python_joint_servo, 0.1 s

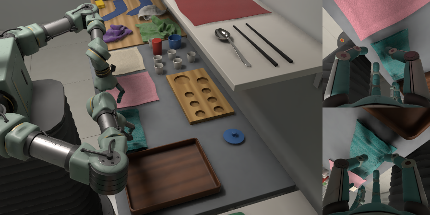R joints 80 41 -94 134 -138 85 71, 387 -84 60, 17 30 -94, -99 3 -17, 44, tips 0 -30 147, 26 15 147, -26 15 146. L joints 91 33 -99 128 -128 100 65, 380 116 78, 4 0 -100, 100 0 4, 45, tips 0 31 146, 26 -15 146, -26 -15 147. Torso joints 328. Base. Camera 374 -932 899, 16 74 -65, 96 -26 -6
right.servo_j([1.402, 0.712, -1.636, 2.340, -2.414, 1.478, 1.244])
right.gripper.move(0.044)
right.move_thumb(0.000, -0.030, 0.147)
right.move_index(0.026, 0.015, 0.147)
right.move_middle(-0.026, 0.015, 0.146)
left.servo_j([1.590, 0.584, -1.732, 2.240, -2.227, 1.737, 1.132])
left.gripper.move(0.045)
left.move_thumb(0.000, 0.031, 0.146)
left.move_index(0.026, -0.015, 0.146)
left.move_middle(-0.026, -0.015, 0.147)
torso.move(0.328)
base.move(0.000, 0.000, 0.000)

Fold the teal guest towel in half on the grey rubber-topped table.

right.servo_j([1.401, 0.712, -1.636, 2.340, -2.415, 1.477, 1.245])
right.move_middle(-0.027, 0.015, 0.146)
left.servo_j([1.590, 0.585, -1.731, 2.240, -2.227, 1.736, 1.132])
left.move_index(0.026, -0.015, 0.147)
left.move_middle(-0.027, -0.015, 0.147)
